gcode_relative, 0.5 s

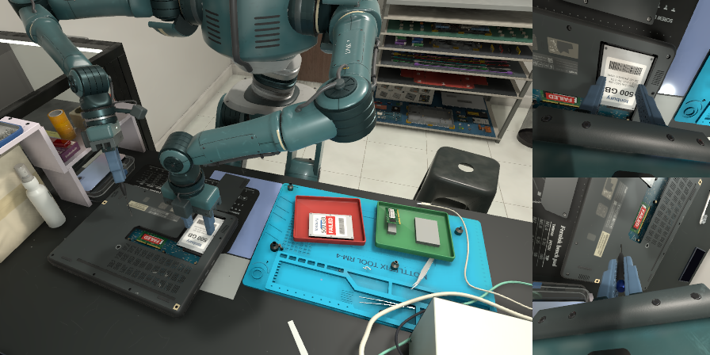R 414 -197 129, 33 26 -91, 72 55 42, 10. L 426 0 46, -2 0 -100, 4 100 0, 46. Base. Camera 824 327 625, -69 -28 -67, -35 94 -3

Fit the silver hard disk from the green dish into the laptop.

T1 G91 G1 X0.0 Y0.0 Z0.0 A0.0 B0.0 C0.0 S0.0
T2 G91 G1 X-0.2 Y-0.1 Z-11.1 A0.5 B-0.2 C-0.5 S45.9
